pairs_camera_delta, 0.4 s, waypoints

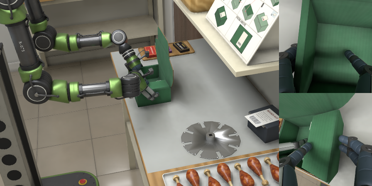R 48 -18 1736, 51 27 82, 44 74 -52, 61, tips 0 -40 145, 12 38 146, -12 38 147. L 30 -66 1910, 48 66 57, 21 55 -81, 80, tips 0 53 145, 12 -43 147, -12 -45 146. Base. Camera 996, -7 -84 -54

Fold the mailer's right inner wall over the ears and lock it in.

R: position x=+0 y=+3 z=+2 rotation rx=-1.9 ry=+1.9 rz=-0.5 grip=-5 thumb thumb_x=+0 thumb_y=+4 thumb_z=+0 index index_x=+0 index_y=-4 index_z=+0 middle middle_x=+0 middle_y=-4 middle_z=+0 | L: position x=-2 y=+9 z=+7 rotation rx=+2.0 ry=-0.7 rz=+0.7 grip=-15 thumb thumb_x=+0 thumb_y=-9 thumb_z=+1 index index_x=+0 index_y=+1 index_z=+0 middle middle_x=+0 middle_y=+4 middle_z=+1 | base forward=+0 left=+0 turn_left=+0.0
